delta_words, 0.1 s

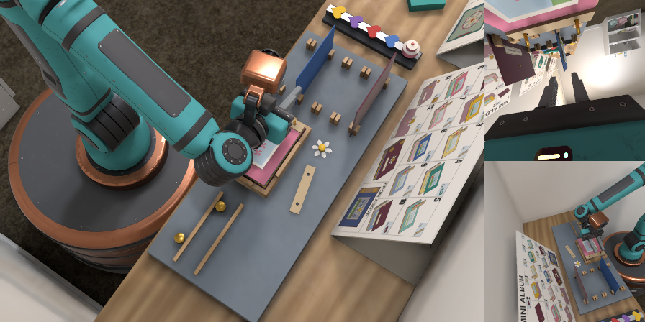R 37 990 551, 53 31 79, -83 2 56, 28. Base. Camera 1140, -5 93 37, 100 5 0

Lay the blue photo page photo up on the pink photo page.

R right 2 down 3 away 3 tipaway 0 B500500500
